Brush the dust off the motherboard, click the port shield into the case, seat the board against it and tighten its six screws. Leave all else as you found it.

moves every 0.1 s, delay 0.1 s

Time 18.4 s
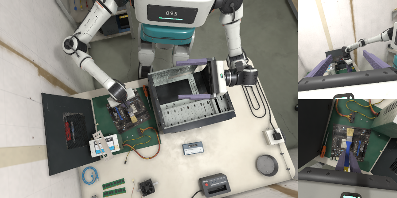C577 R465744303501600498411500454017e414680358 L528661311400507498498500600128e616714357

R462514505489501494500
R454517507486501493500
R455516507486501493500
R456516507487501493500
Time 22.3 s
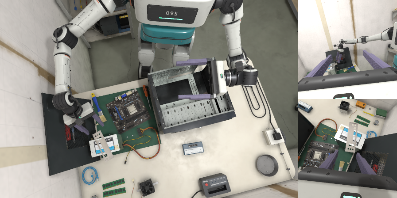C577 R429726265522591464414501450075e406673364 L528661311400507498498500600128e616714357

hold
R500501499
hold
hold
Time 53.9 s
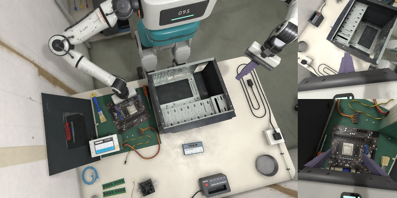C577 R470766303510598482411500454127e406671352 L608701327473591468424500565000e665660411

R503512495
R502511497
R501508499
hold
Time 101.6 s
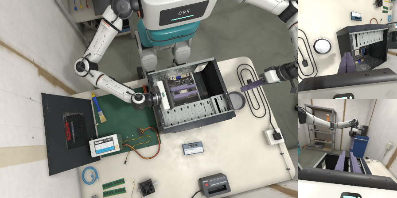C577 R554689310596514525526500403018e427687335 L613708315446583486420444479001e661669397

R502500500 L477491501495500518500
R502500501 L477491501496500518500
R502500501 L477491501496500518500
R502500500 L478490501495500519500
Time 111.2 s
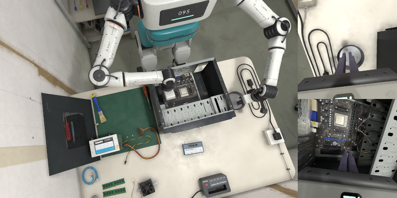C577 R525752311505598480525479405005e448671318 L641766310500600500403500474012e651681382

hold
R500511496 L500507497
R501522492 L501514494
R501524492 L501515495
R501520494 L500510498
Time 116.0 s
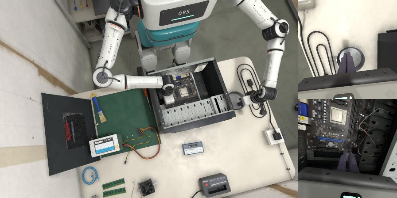C577 R525757309506598480525479405010e448673319 L642763308500600500403500475002e651680381

R499483506 L500473500
R499493502 L500473500500500500500
L500473501
L500478500
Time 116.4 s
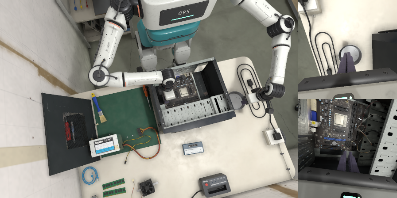C577 R525752310505598480525479405010e448671318 L642753308500600500403500475002e653675382

L500488500
L500496500
L500499500
hold
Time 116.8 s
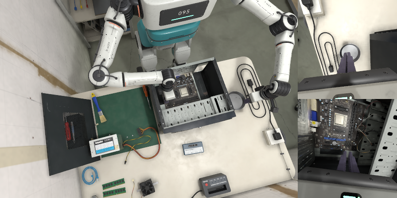C577 R525752310505598480525479405010e448671318 L642748308500600500403500475002e653674382

hold
hold
R501483505501500498500 L500478500
R503467509502499495508 L500455500
R506467506503499490500e481485505 L500444500
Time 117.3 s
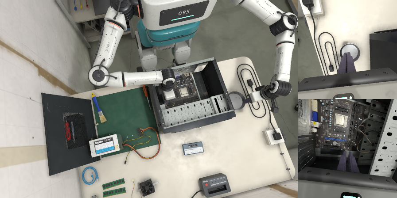C577 R525747312508598481524480405010e445668319 L642741308500600500403500475002e654670382

R510476502505498486500 L499447500
R513479499507498484500 L495454500500500503500
R513479499507498484500 L491462501499500506500
R512478499506498484500 L486474502498500510500
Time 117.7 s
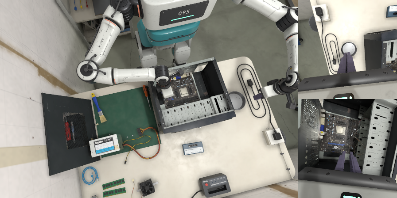C577 R530736312528595489523482404018e435666323 L640719308497600499403497475002e655663382

R512478499506498484500 L480484503497500514500
R512478498507498483500 L476491504496500517500
R512477498507498483500 L474493504496500518500
R512477499506498484500 L473493503496500518500
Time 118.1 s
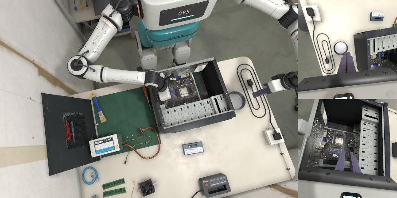C577 R535726312551586500522487403018e426667329 L631712309476597493406475476002e658665387

R511477499506499484500 L473492503495500518500
R511476499507498483500 L474492504495500518500
R511476498506498483500 L475492504496500519500
R511476498506498484500 L475492503496500519500e504507513
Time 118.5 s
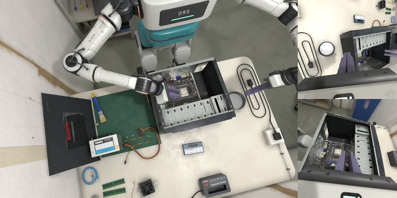C577 R540715311571570509522491403018e422670333 L619709311451586487417449479002e660669393

R511476498507498484500 L475491503496500518500e504506515
R511475499506498483500 L475490504495500518500
R510475499506499483500 L475490504495500518500
R510475498506499484500 L475491504496500518500
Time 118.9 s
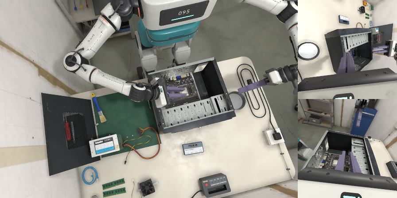C577 R544704311585550517522494403018e421674335 L608705312429568481434427483002e661672400

R510475498507498484500 L476490504496500518500
R509475498507498484500 L476490504495500518500
R510476499506498484500e507515500 L476490504495500518500
R518481501505499487500 L477489504496500518500
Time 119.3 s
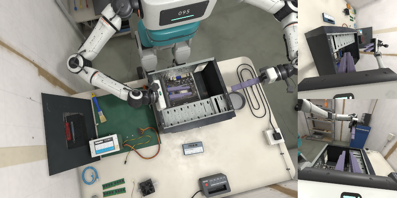C577 R549693310594526523524499403018e423681335 L597700314414545477456411489002e661677405

R524489503503499491500 L478489505496500518500
R520495504502499495500 L478489505495500518500
R511499503501500498500 L478489505495500518500
R504501501 L477489505496500518500
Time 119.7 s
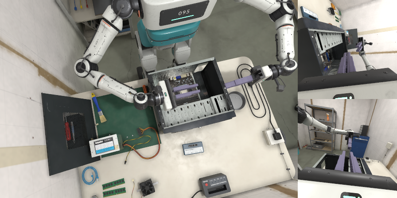C577 R557689311596514526526500403018e428685333 L588696316405519475482402495002e660684408

L477489504496500518500
L476489503495500517500
L472490501496501514500
L464490496498500509500
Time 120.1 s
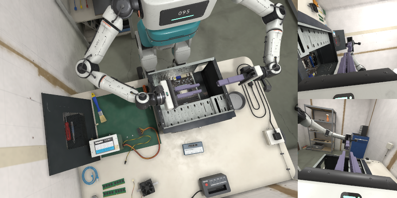C577 R558689311596514525525500403018e429685333 L577691318404492475508400502002e655694408

L459492492499500504500
L469495493
L485498496
L495500499
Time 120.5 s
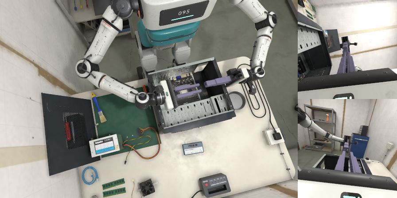C577 R557689311596514525525500403018e429685333 L563688315404486475514401504002e651698403

hold
hold
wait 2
R504501502
R508501503
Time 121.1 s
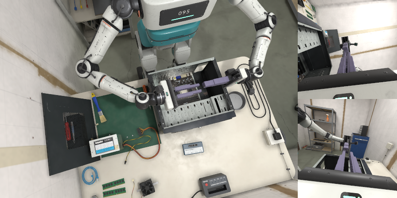C577 R558689311596514525525500403018e429685333 L562688315404486475513401504002e651698403

R510501504
R509501503
R505501502
R502501501
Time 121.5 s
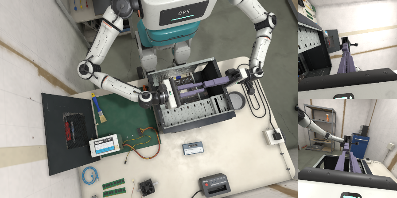C577 R561690313596514525526500403018e431686331 L562688315404486475513401504002e651698403

R501501501
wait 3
R500500500500500500482
hold
hold
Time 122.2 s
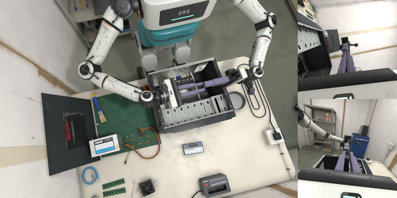C577 R562690313596514525525500403018e431686331 L562688315404486475513401504002e651698403

hold
hold
hold
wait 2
L500500499500500500511
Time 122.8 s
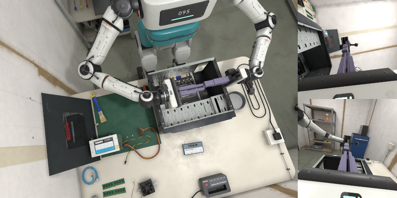C577 R562690313596514525525500403006e431686331 L562688315404486475513401504002e651698403

hold
hold
hold
hold
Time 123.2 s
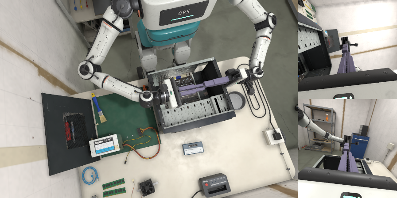C577 R562690313596514525525500403005e431686331 L562688314404486475513401504013e651698402

hold
L510502503
L528505507500500498500
R493501499499499501500 L535509507500501494500
